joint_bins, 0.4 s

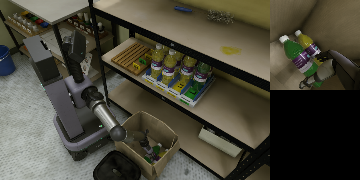R joints 70 94 57 101 41 44 -64, 275 -483 126, -6 20 -98, 25 -95 -21, 81, tips 13 -8 104, 18 86 105, 3 88 105, -11 88 103. Torso joints 197. Base. Camera -167 -947 1521, 39 55 -74, 82 -58 0

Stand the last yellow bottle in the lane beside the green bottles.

120 107 117 108 121 115 151 255 128 128 128 128 128 128 128 128 128 128 128 128 128 128 128 128
